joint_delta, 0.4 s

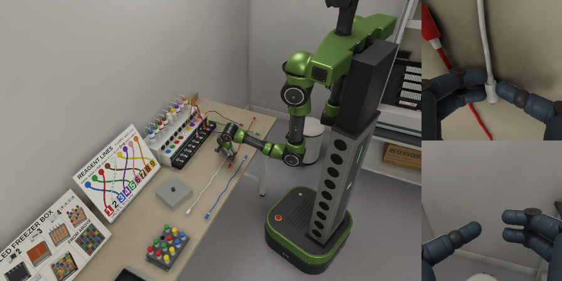R joints 75 -16 106 83 -58 3, 328 -639 930, 53 -84 -6, -84 -54 8, 22, tips 0 -20 130, 12 19 131, -12 19 131. L joints 20 -9 113 16 -74 163, 426 304 801, -11 -12 -99, 99 2 -11, 8, tips 0 13 128, 12 -13 131, -12 -12 131. Torso joints 617. Base. Camera -507 1256 2121, 56 -49 -67, -71 -70 -7

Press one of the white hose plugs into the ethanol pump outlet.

R500500501499500501501t500500500i500500500m500500500 L501499495501501500492t500481486i500518489m500518488 B500500500
